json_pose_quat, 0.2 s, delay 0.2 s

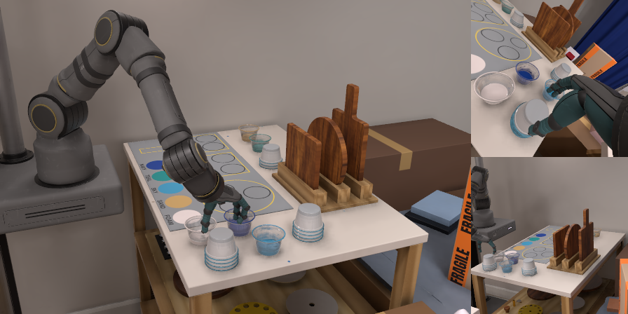R 346 -308 98, -4 19 -98, 98 22 0, 68, tips 13 -1 105, 20 79 106, 5 80 105. Base. Camera 53 -1148 616, 33 86 -38, 93 -36 0
{"arm": {"position": [0.346, -0.308, 0.098], "rotation": [0.077, -0.622, -0.777, -0.063], "gripper": 0.068, "thumb": [0.013, -0.001, 0.105], "index": [0.020, 0.079, 0.106], "middle": [0.005, 0.080, 0.105]}, "base": [0.000, 0.000, 0.000]}

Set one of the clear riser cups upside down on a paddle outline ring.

{"arm": {"position": [0.345, -0.305, 0.059], "thumb": [0.013, -0.002, 0.105], "index": [0.020, 0.080, 0.106]}}
